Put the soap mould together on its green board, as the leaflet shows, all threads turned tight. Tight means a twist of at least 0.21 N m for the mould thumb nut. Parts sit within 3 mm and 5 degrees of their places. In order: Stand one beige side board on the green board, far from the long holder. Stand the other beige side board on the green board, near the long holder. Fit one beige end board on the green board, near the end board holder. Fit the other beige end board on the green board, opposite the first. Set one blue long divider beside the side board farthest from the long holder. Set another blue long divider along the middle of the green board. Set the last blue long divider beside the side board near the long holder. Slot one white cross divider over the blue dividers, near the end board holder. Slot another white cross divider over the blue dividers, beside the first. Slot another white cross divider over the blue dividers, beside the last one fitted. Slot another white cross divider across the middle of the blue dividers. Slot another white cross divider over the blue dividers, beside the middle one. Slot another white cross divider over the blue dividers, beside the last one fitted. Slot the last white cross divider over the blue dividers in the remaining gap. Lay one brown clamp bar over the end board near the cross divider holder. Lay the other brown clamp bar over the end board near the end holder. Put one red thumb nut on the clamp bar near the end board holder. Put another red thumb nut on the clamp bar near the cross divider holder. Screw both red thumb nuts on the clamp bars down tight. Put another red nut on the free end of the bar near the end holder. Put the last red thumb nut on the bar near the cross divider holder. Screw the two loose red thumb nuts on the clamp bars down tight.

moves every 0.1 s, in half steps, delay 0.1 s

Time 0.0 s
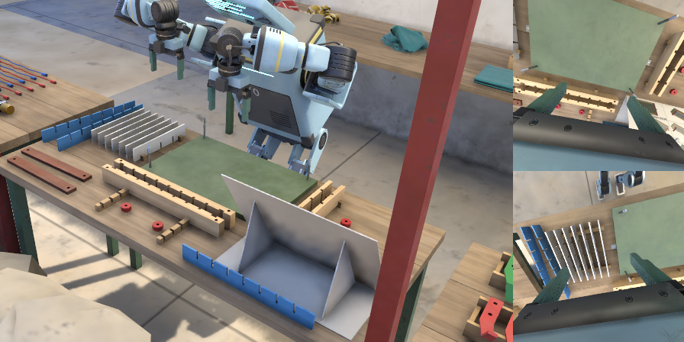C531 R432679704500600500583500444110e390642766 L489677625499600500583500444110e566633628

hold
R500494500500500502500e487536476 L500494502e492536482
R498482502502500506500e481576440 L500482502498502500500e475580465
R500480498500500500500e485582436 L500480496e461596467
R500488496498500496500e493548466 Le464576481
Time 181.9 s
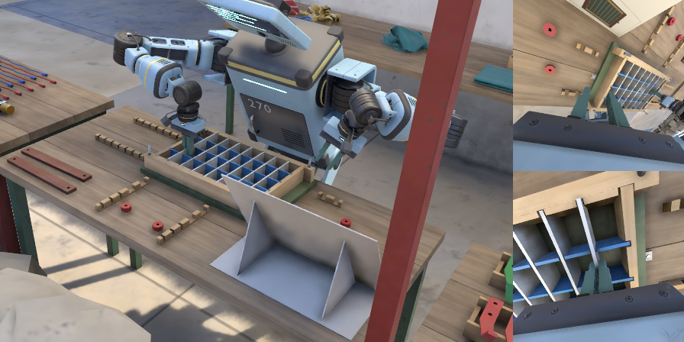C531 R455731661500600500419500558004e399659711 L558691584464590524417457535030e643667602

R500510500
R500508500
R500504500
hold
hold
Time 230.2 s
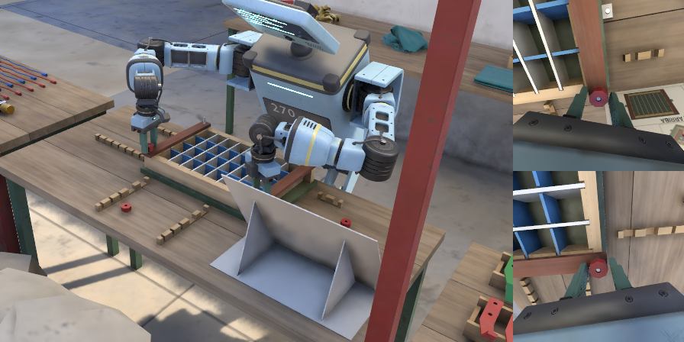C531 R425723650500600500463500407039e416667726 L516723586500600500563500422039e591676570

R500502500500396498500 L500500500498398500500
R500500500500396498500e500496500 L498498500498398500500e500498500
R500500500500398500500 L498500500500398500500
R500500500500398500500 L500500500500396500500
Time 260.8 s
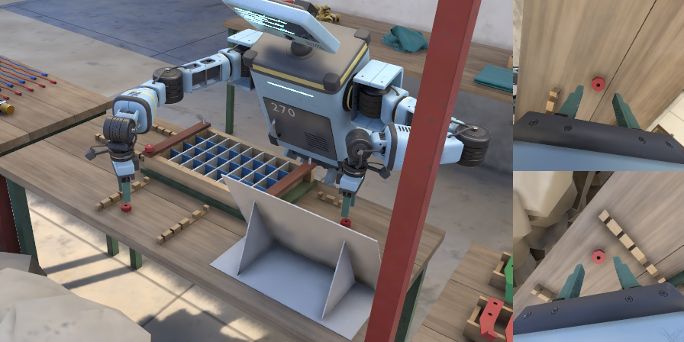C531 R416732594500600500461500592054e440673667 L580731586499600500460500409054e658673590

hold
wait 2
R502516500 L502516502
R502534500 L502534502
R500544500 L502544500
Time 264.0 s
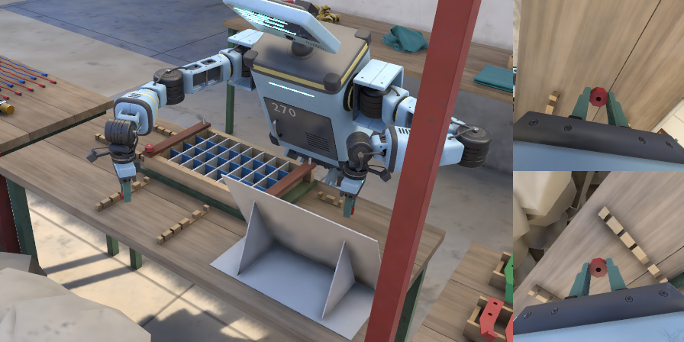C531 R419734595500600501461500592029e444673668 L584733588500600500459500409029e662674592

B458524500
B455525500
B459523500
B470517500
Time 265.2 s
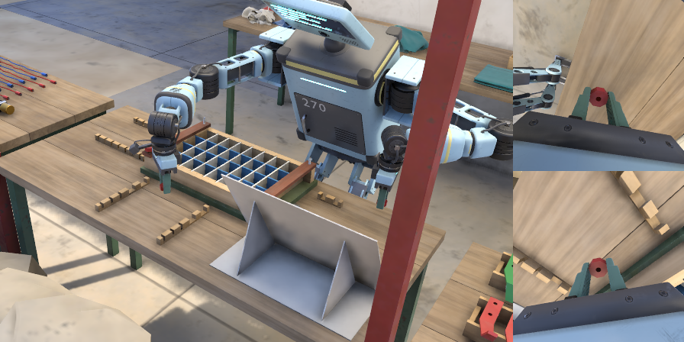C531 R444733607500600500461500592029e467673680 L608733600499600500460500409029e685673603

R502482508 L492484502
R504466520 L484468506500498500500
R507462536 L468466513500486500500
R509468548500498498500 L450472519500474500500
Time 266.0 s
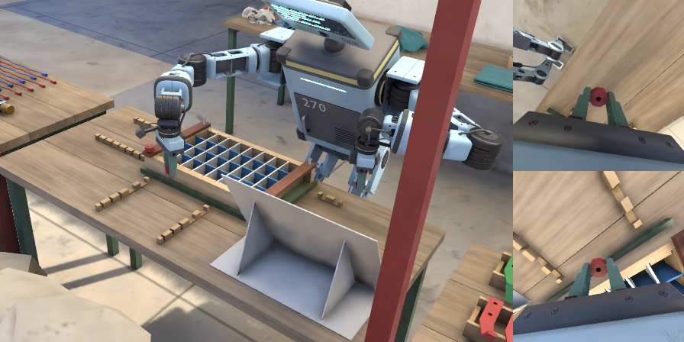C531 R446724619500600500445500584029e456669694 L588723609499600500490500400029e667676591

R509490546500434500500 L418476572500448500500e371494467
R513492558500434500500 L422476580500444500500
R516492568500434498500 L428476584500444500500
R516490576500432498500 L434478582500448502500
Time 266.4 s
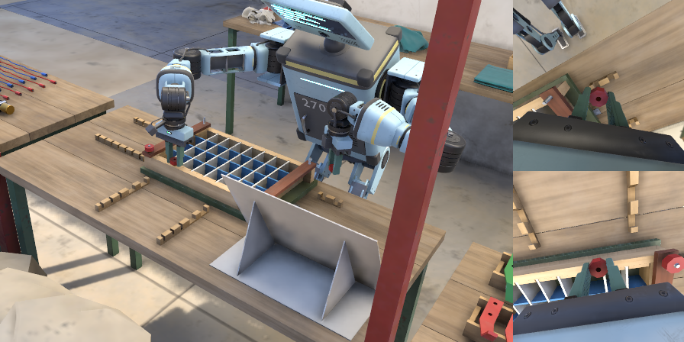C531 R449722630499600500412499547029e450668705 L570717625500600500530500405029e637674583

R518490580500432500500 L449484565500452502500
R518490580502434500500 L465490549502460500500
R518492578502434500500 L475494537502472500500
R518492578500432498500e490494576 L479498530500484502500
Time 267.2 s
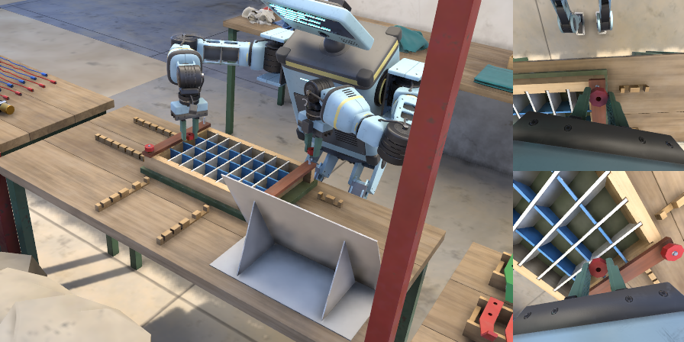C531 R456717665500600500415500448029e443667739 L556715644499600501563501422029e608672586

R516492578500434500500
R516490578500434500500
R516490574502432500500
R516492568502432498500
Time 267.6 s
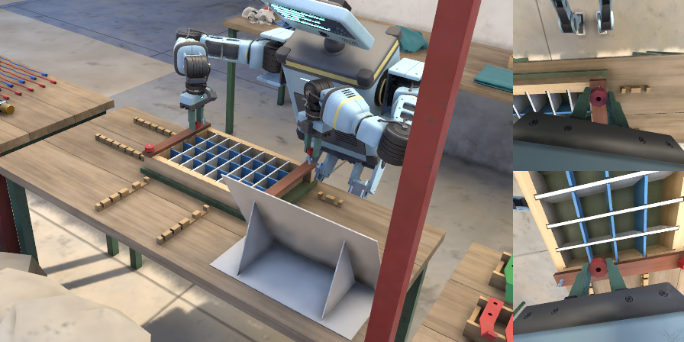C531 R460715684499600500457499410029e446667759 L556716644499600501563501422029e607672586

R513494556502434498500
R509496544500436500500
R507498532500444500500
R507498524500454500500
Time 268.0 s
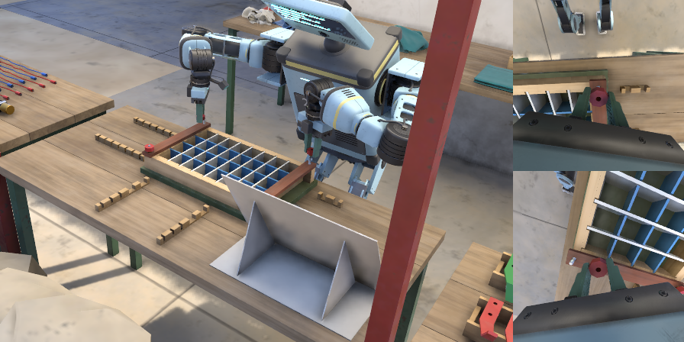C531 R463714695500600500503500400029e450668770 L556716644499600501563501422029e607672586

R505498524500466500500
R507500530500478500500
R509500536
R509502540
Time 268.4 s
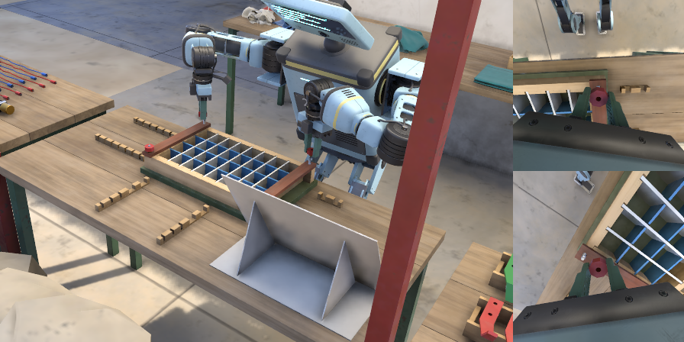C531 R464714700500600500521500402029e452668775 L556716644499600501563501422029e607672586

R507506534502500500500
R505510526
R502506514
hold
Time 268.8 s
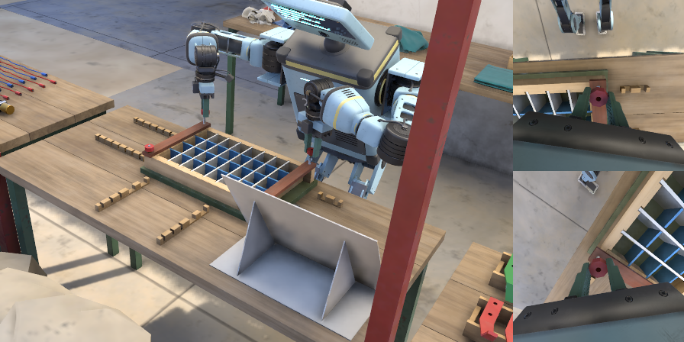C531 R465715707500600501522501402029e456668783 L556716644499600501563501422029e607672586

R500500500
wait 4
R498502500 L500502498
R496506498500500498500 L498504498500498498500
R496508498 L496508498502498498500
R498510498 L496510500
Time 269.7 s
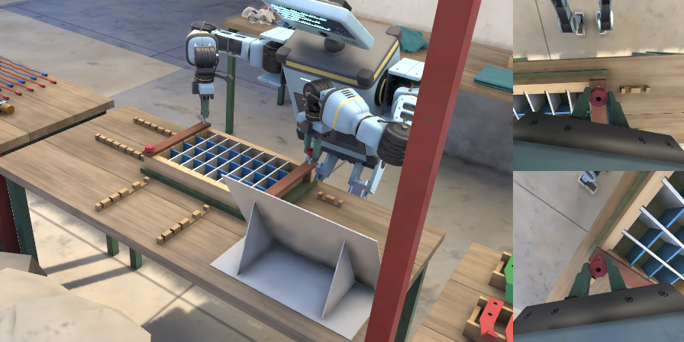C531 R465716707500600501521501402029e456668783 L556716643500600501563501423029e607673586

R500510500 L500510500
R500510500 L500510500
R500512500 L500512500
R500512500 L500512500
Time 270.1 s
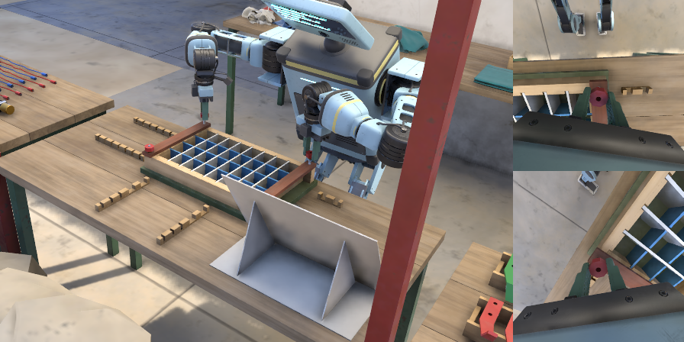C531 R465719707500600501522501402029e456668783 L555719643500600502563501423029e607675586

R500510500 L500510500
R500510500 L500510500
R500512500 L500512500
R500512500 L500512500
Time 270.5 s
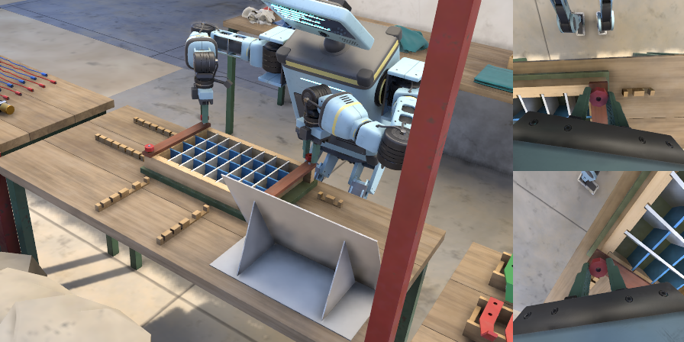C531 R465721707500600501522501402029e457668783 L555721643500600501563501423029e607676586

R500510500 L500510500
R500508500 L500506500
R500500500 L500500500
hold
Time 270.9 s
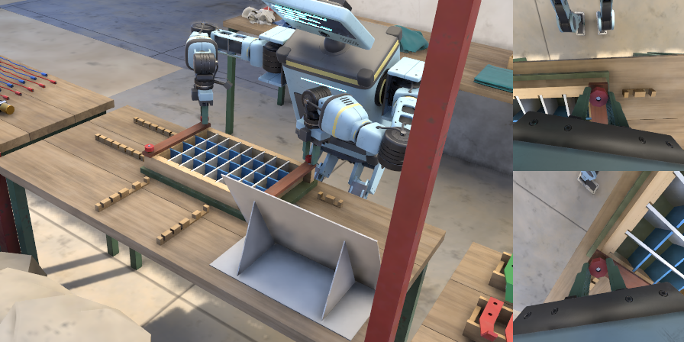C531 R465722707500600501522501402029e457668783 L556722643500600501563501423029e608677586

hold
hold
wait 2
R500500500500544500500 L500500500500544500500
R500500500500588500500 L500500500500588500500
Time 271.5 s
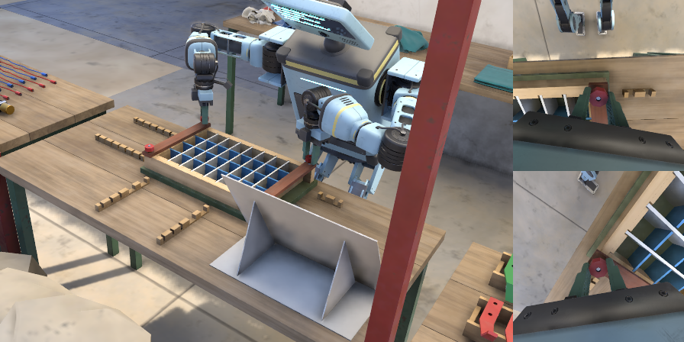C531 R465722707500600501508501400029e457668783 L556722643500600501552501415029e608677586

R500500500500602500500 L500500500500604500500
R500500498500602500500 L500500500502604500500
R500500498500604500500 L500500500502604500500e502494498
R500500498500606500500 L500500500502606502500
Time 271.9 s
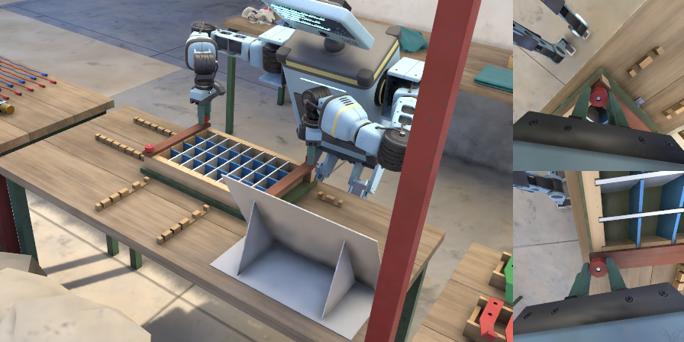C531 R465722707500600500444500417029e457668783 L556722643500600501486501401029e607677586

R500500498502604500500 L500500500504606500500
R500500498502604500500 L500500500504604500500
R498500498502604500500 L500500500504604500500
R498500498502604500500 L500500500504604500500e506496498
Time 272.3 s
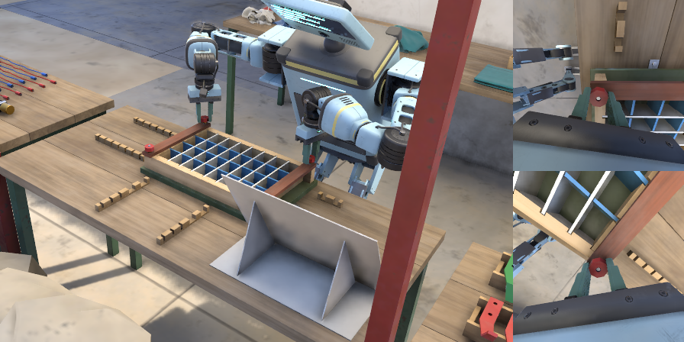C531 R465722707500600500402500483029e457668783 L556722643499600501419500441029e607677586

R498500498502606500500 L500500500504606500500
R498500498502604500500 L500500500504604500500
R498500498502604500500 L500500500504604500500
R498502498502604500500 L500500500504606500500e504496498
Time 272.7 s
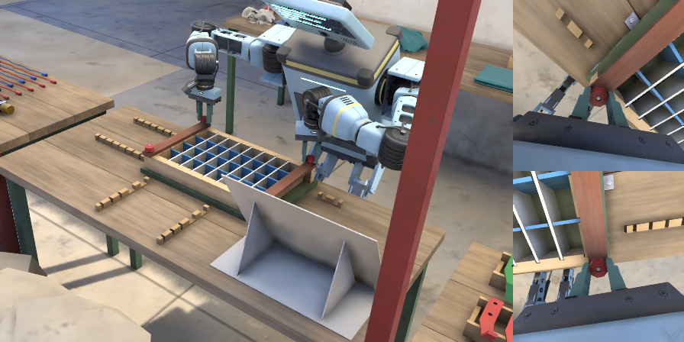C531 R465722707500600500425500566029e457668783 L556722643500600501403499526029e608676586

R498502498502604500500 L500500500504606500500
R498502498502604500500 L500500500504604502500
R498502498502604498500 L500500500504604502500
R498502500502606498500 L500500500504606502500
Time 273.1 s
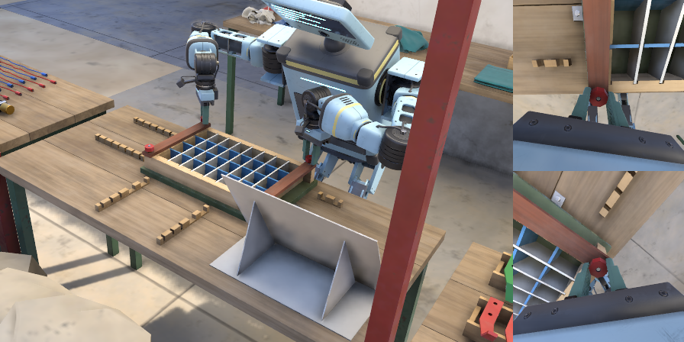C531 R465722707499600500484500599029e457668783 L556722643500600502443499582029e608676586

R498502500502606498500 L500500500504606502500e502496500
R498502500502604498500 L500500500504604502500
R498502500502604498500 L500502500504604502500
R498502500502598498500 L500502500504598502500
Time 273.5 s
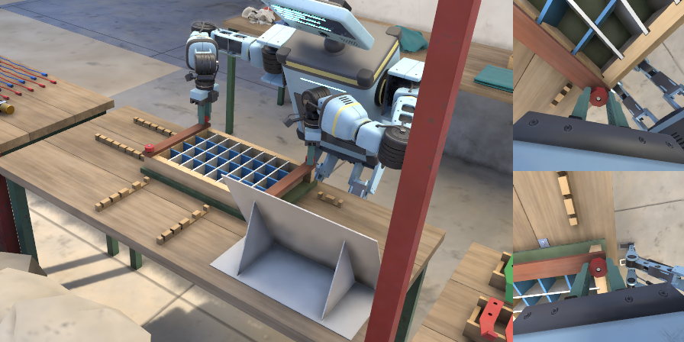C531 R465722707499600500560500580029e457668783 L556722643500600501519499598029e607675586

R498502500502560498500 L500502500504560500500
R498502500502522498500 L500500500504522500500
L500500500504504500500
hold
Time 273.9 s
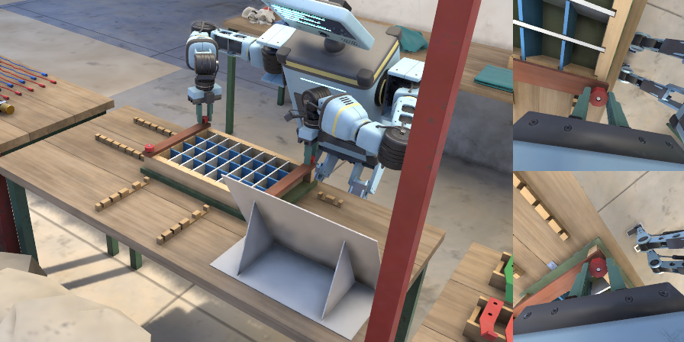C531 R465722707499600500585500553029e457668783 L556722643500600501554499584029e608676586

R500500500500500500500
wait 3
R500500500500500500510 L500502500500500500510
hold
hold
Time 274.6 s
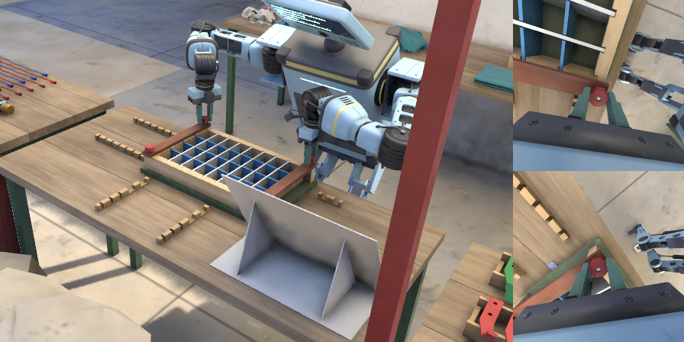C531 R465722707499600500585500552031e457668783 L556722643500600501554500584037e608676586

hold
R500500500500496500500 L500500500502496500500
R500500500502464498500 L500500500502464500500
R498502500502422498500 L500500500500424500500
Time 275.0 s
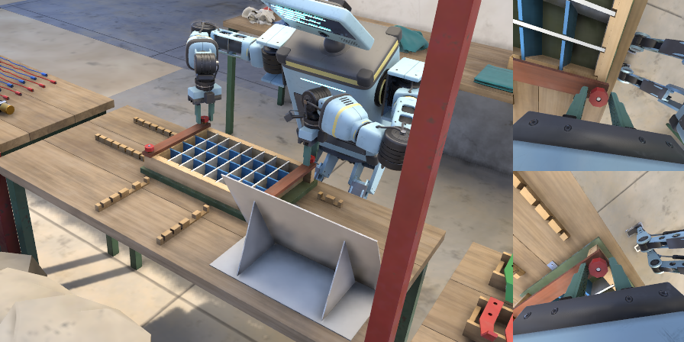C531 R465722707499600500585500553039e457668783 L556723643500600502553499585039e608676586

R498502500500402500500 L500500500498404498500
R500500500498398500500 L500500500498398498500
R500500500500396500500 L500500500500396500500
R500500500500396500500 L500500500500398500500
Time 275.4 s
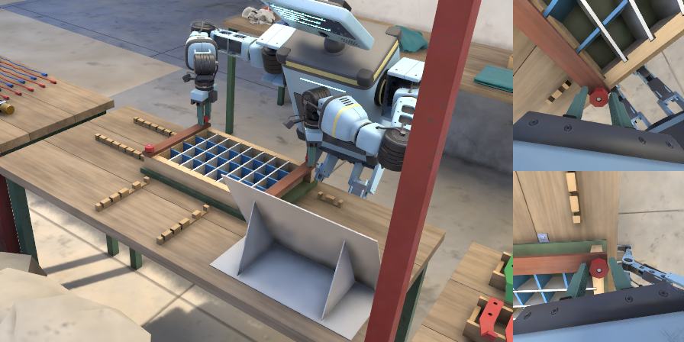C531 R464722707500600501533499594039e457668783 L556722643500600501489499599039e608677586

R500500500500398500500 L500500500500398500500e498496502
R500500500500398500500 L498500500498396500500
R500500500498398498500 L500500500498396498500
R500500500498398498500 L500500500500398498500
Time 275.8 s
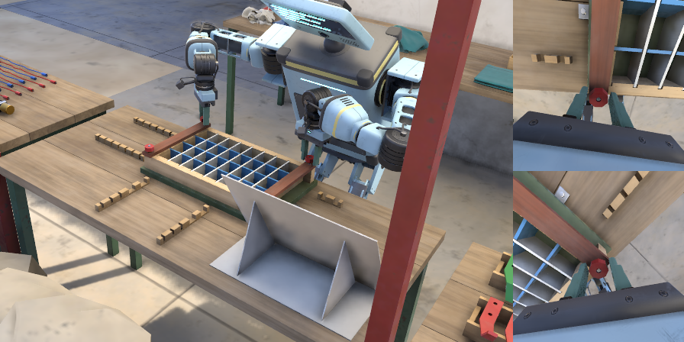C531 R464722707499600501456499590039e456668782 L555722643499600502422498562039e608677586

R500500500500396500500 L500500500500398500500
R502500500500396500500 L500500500500396500500
R502500500498398500500 L500500500500396500500
R500500500498398500500 L500500500498398498500e498494500
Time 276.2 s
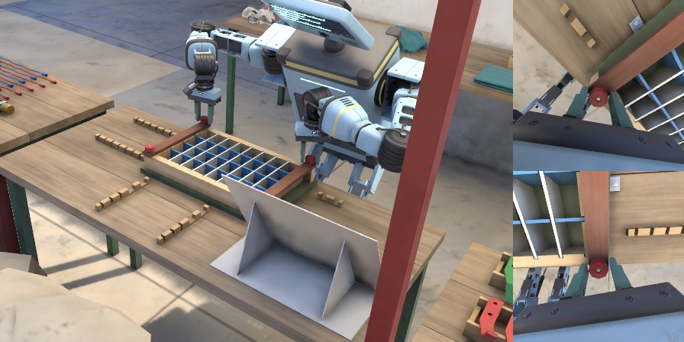C531 R465722707500600501403500523039e457667783 L555723643499600502402499479039e608678586

R500500500500396500500 L500500500498398498500
R500500500500396500500 L500500500500398500500
R500500500500398498500 L500500500500398500500
R500500500500398498500 L502500500500396498500
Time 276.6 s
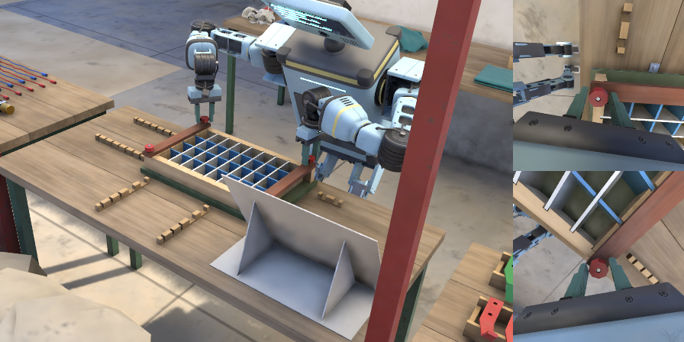C531 R465722707500600500410500456039e457667783 L555723643499600501438501422039e608678586

R500500500498398500500e498504502 L500500502500396498500
R500500500498396500500 L500500500498398500500
R500500500500396500500 L500498500498398500500e500496500
R500500500500398500500 L500498500500398500500
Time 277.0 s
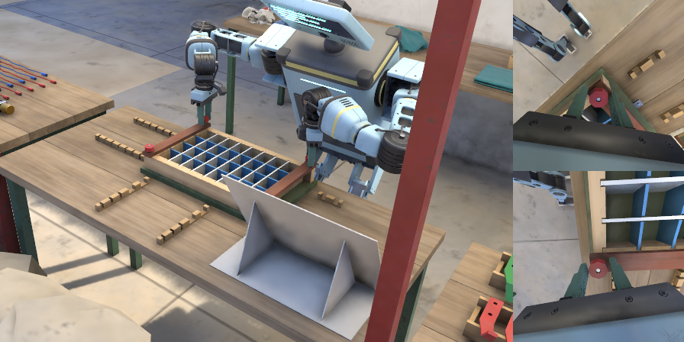C531 R465722707500600500467500405039e457667783 L556723643500600501511501401039e607679586

R500500500500398500500 L500502500500396500500
R500500502500398498500 L500502500500396498500
R500500500498396498500 L500500502500398498500
R500500500498396500500e498504500 L500500502500398500500
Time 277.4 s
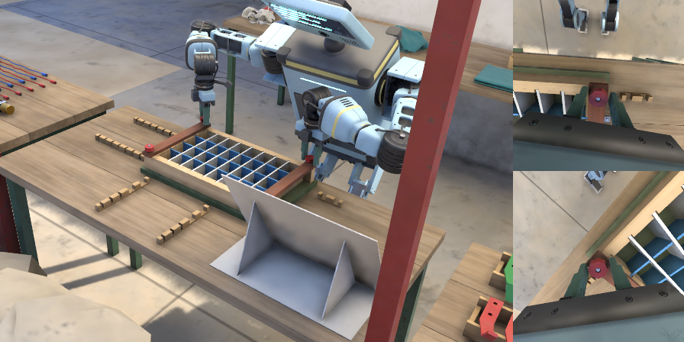C531 R465722707501600501543501410039e457667783 L556722643500600501578501438039e607679587

R500500500500398500500 L502500500498396500500e502496498
R500500500500400500500 L502500498498400500500
R500500500500432500500 L500500500500432500500
R500500500500474500500
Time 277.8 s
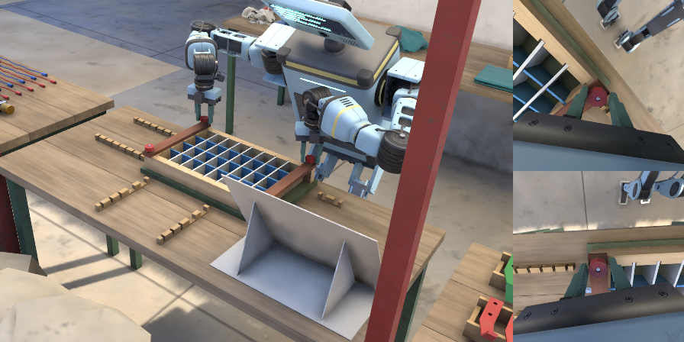C531 R465722707501600501594500466039e456667782 L556722643500600501599500510039e608679586

R500500500 L498500500500496500500
R500500500500500500461 L500500500500500500461
L500500500
hold
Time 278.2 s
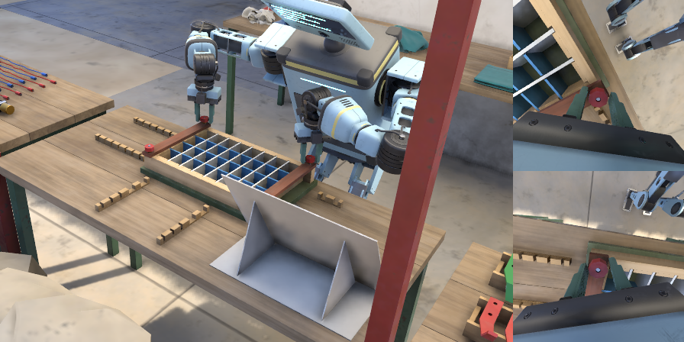C531 R465722707500600501598500478036e456667782 L556723644500600502598500522033e608679586

hold
R502500500500504500500 L502500500500504500500
R502500500500536500500 L502500500500536500500
R502500500500576500500 L502500500500576500500
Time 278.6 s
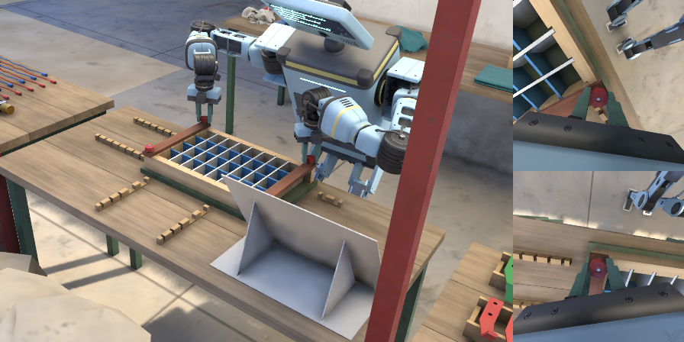C531 R465722707500600501597500477029e456667782 L556723643500600502598500521029e608679586

R502500500500598500500 L502500500500598500500
R502500500500602500500 L500500500502602500500
R502500500502602500500 L500500500502602500500e502492498
R502500500502600500500e498506498 L500500500502602500500
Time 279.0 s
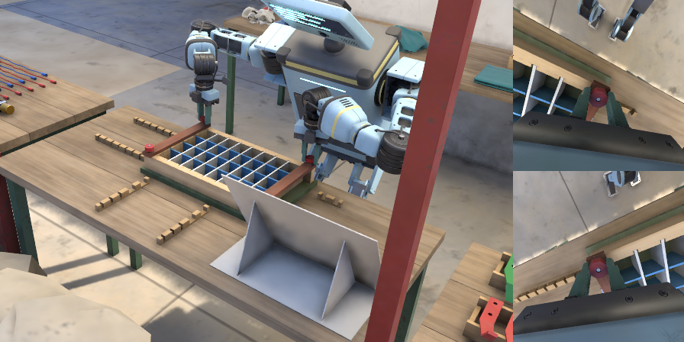C531 R465722707501600501554500416029e457667783 L556723643500600501585501448029e607679586

R502500500502580500500 L500500500502580500500
R502500500502552500500 L500500500502552500500
R502500500502538500500 L500500500502538500500
R502500500502534500500 L500500500502534500500
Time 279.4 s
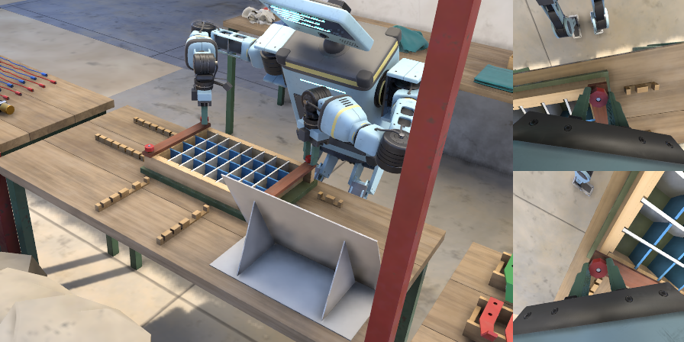C531 R465722707501600500504500400029e457667783 L556723643500600501546500411029e607679586

R502500500502534500500 L500500500502534500500
R502500500502536500500 L500500500502536500500
R502500500502556500500 L500500500502556500500e506494498
R502500500502584500500e498506496 L500500500502584500500e504492500
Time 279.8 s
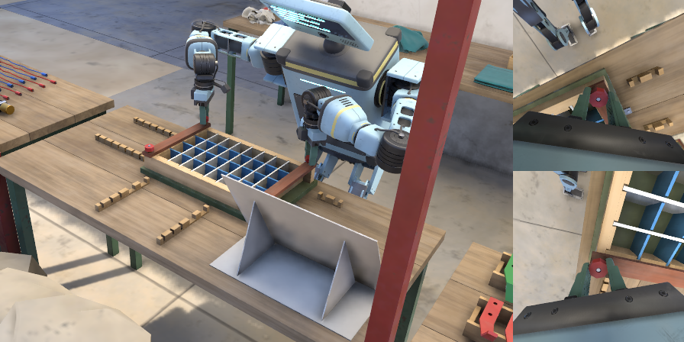C531 R465722707500600500475500403029e457667783 L556723643500600500519500402029e607678586

R502500500502598500500 L500500500504600500500
R502500500504608500500 L500500500504602500500
R502500500504606498500 L500500500504602500500
R502500500502602498500 L500500502504602500500
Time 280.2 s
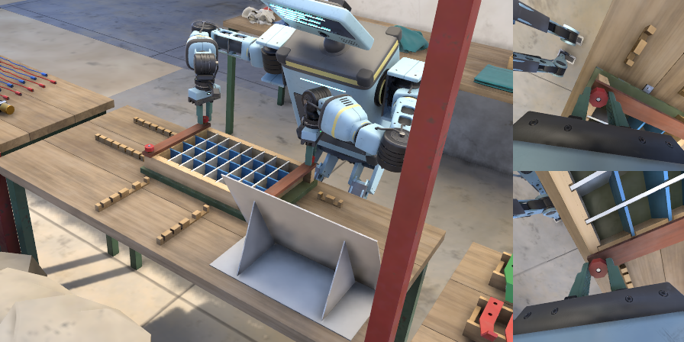C531 R465722707500600499422499438029e457667783 L556723643499600500456500410029e607678586

R502500500502602498500 L500500502504604500500e504494498
R502500500502602498500 L500500502504604500500
R502500500502604498500 L500500502502602500500
R502500500502604498500 L500500502502602500500
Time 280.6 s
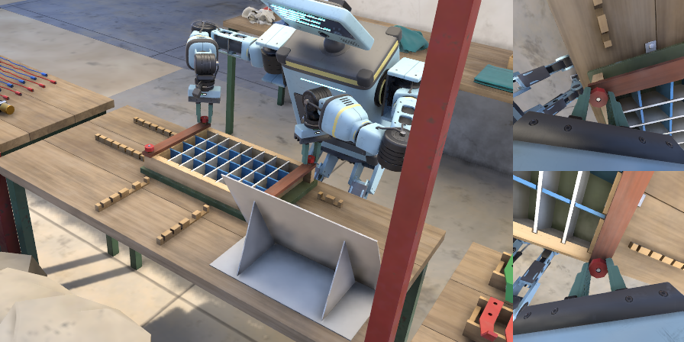C531 R465722707499600500402499521029e457667783 L556723643499600501403499477029e608677586

R500500500502602498500 L502500502502604498500
R500500500502602498500 L502500502502604498500
R500500500502604498500 L502500502502604498500
R500500500502602498500 L502500502502602498500e502494498
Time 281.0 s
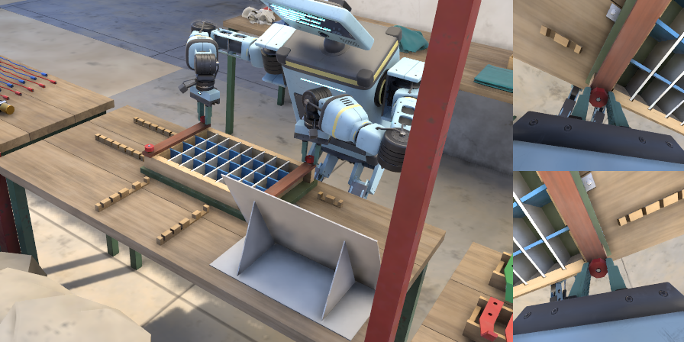C531 R465723707499600500445499584029e457667783 L555723643499600501415499552029e608678586

R500500500502580498500 L502500502502580498500
R500500500500552498500 L502500502502552498500
R500500500500538500500 L502500502502538498500
R500500500502534500500 L502500502502534498500
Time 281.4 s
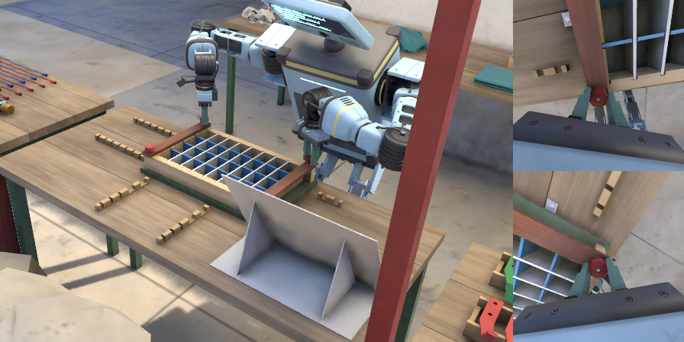C531 R465723707499600501492499600029e457667783 L555723643499600501450499587029e608677586

R500500500500534498500 L502500502502534498500
R500500500500536498500 L502500502502536498500
R500500500502556500500 L502500502502556498500
R500500500502584500500 L502500500502584498500
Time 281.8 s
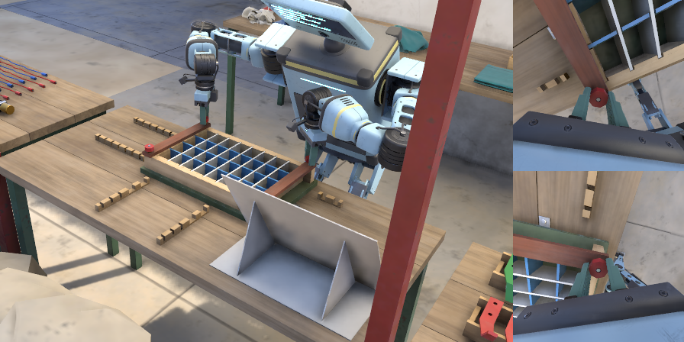C531 R465723707500600501519499598029e457667783 L555723643499600501475499597029e608677586

R500500500502600500500 L502500500502600498500e500494500
R500500500502600500500 L502500500502600498500
R500500500502568500500 L502500500502568498500
hold
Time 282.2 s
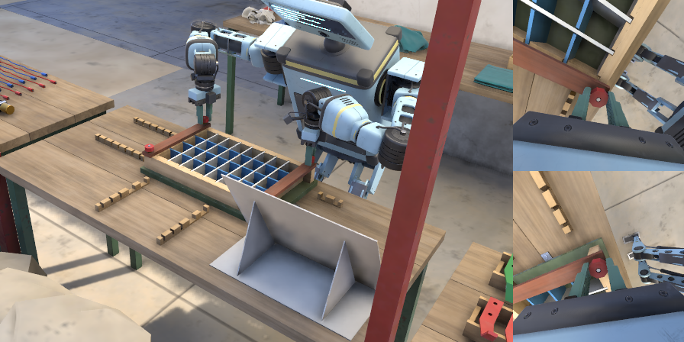C531 R465723707500600501578500563029e457667783 L555723643499600501543499590029e608676586

R500500500500504498500
hold
hold
R500500500500500500510 L502500500502500498510
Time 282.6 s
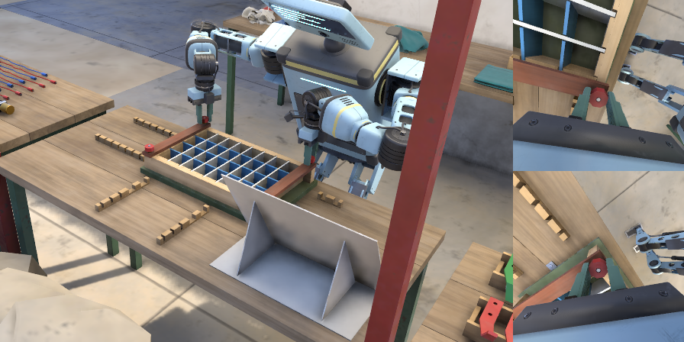C531 R465723707500600501584500554029e457667783 L555723643499600501553500585029e608676586

hold
R502500500
hold
R500500500502496498500 L500500500500496500500
